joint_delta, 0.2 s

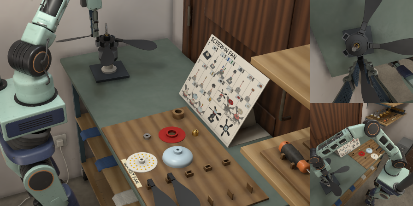R joints -27 44 32 78 -24 65 68, 434 419 227, 0 0 -100, -12 -99 0, 15. Torso joints 434. Base. Camera -299 -1432 1122, 41 73 -54, 87 -49 -1

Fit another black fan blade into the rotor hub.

R497504496500500495509485 B500500500
